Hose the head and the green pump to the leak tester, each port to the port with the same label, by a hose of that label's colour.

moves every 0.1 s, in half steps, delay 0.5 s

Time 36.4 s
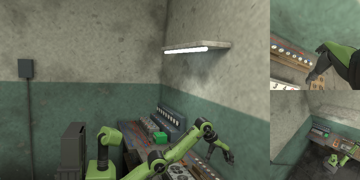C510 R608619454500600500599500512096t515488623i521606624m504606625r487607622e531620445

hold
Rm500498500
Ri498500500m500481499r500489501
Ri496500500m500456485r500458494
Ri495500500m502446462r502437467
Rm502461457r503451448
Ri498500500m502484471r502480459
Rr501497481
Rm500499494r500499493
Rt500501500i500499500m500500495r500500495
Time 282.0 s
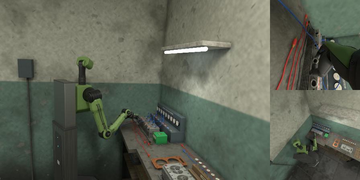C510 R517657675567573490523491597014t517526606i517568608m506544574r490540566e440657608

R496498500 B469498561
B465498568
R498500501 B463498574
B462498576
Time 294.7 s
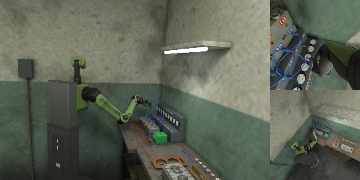C510 R548619705587547485518497598001t516535606i519557608m507545563r490543556e475631632

R529496497500504500500
R558498494496508501500
R574532490489508504500
R574570490481506507500
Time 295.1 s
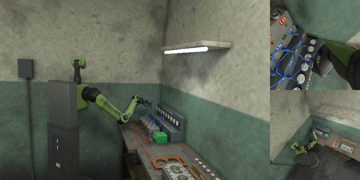C510 R548619705587547485518497598001t515535606i519556608m507545563r490543556e475631632

R587582491484502504500
R597570494493500498500
R571560495
R535550497501498497500
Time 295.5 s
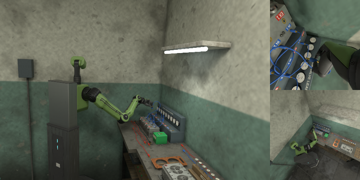C510 R556619704586547481522499598001t515535606i519556608m507545563r490543556e477627635

R511532500
hold
hold
R498500501
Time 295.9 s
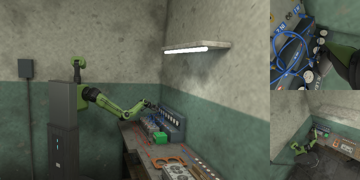C510 R574634702585547475524508597001t515535606i519556608m507545563r490543556e479622640

Rt506525482i506475480
hold
R501500502502500499500
R505506507505498496500
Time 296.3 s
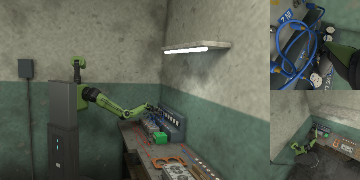C510 R576640702585547476523507597001t515535606i519556608m507545563r490543556e479623640

R509512512508494493500
R506514510507496495500
R502510506504498499500
R499506503
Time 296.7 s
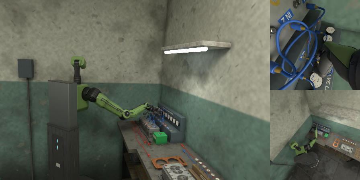C510 R576640702585547476523507597000t516535606i519556608m507545563r490543556e478623640

R498506501
hold
hold
hold
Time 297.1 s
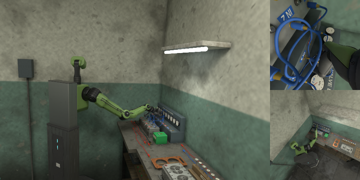C510 R578642703587545480521502598000t516535606i519556608m507545563r490543556e478623640

R499504496
R497504493
R495504493
R496506495
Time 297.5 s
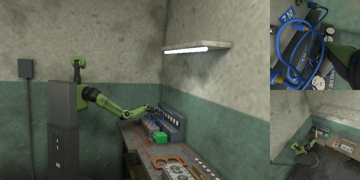C510 R577642704587545481520502598000t516535606i518557608m507545563r490543556e478623640

R494506496
R495502498
R493504498506498498500
R493504498511496496500
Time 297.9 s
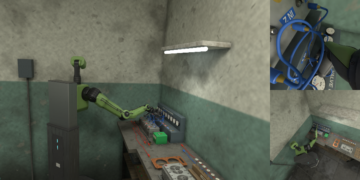C510 R577642703587545481521502598000t516535606i518557608m507545563r490543556e478624639

R493504498509498496500
hold
hold
R498508501502506510500t506527481i507473479
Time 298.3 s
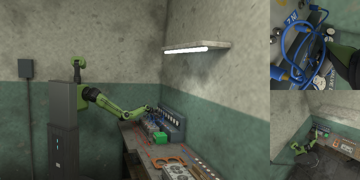C510 R576643703587545481520502598001t516535606i518557608m507545563r490543556e477625637

R498512501505512517500t506527480i507473478
R498516501508510514500i507472477
R498520501509504505500t506527479
R497522499509500501500i507472476
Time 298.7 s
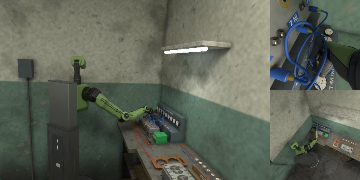C510 R575643702589544485519496598001t516535606i518557609m507545563r490543556e477627635

R499526496511498500500
R500530496511498500500
R502534495509498501500
R502538495507498502500
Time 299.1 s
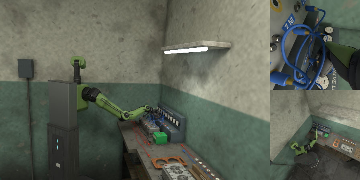C510 R575644702584551482525494597001t515535606i518557609m507545563r490543556e477626637

R504540494507498502500
R502540495510498503500
R500540496512498502500
R500536496508498503500
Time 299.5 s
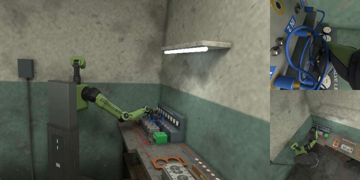C510 R575645702586550487523485596000t513536606i518558609m507545563r490543556e477627634

R503538497500500504500
R508538499487502505500
R511536500479504506500
hold
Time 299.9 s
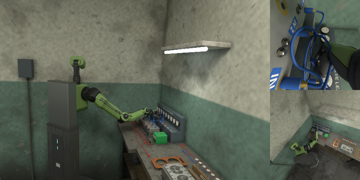C510 R574647702586550493521477595000t510537605i518558609m507545563r490543556e476629632

R507536497495502504500
R507536495
hold
hold
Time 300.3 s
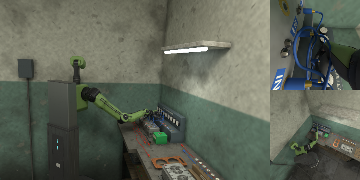C510 R574647702587550493521477595000t510537605i518558609m507545563r490543556e476628633

R508536493503500503500
R510536492510500503500
hold
R509536494
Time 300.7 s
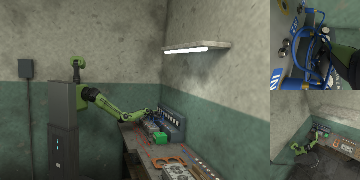C510 R574647702586550491522479595000t509537605i518558609m507545563r490543556e476628634

R504536499485502506500
R500536500474502506500
R500534500481502505500
R503534497495502504500
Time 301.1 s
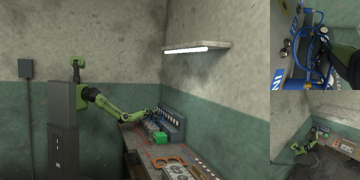C510 R575647702587550495521474594000t509537605i518558609m507545563r490543556e476628632

hold
hold
hold
R507536495491502506500
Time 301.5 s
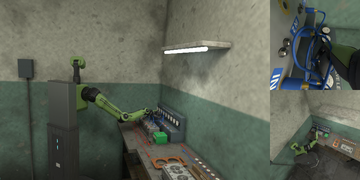C510 R575647702586550490522483596000t509537605i518558609m507545563r490543556e476628634

R509536496487502505500
R507536495491502506500
R503536497500500504500
R500538494510498503500
R499536492515496500500
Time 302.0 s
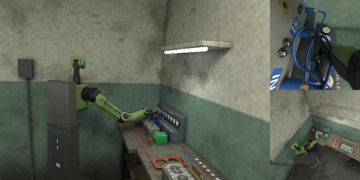C510 R575647702586550490522481596000t509537605i518558609m507545563r490543556e477628634

R502536493512498502500
R504536494
hold
hold
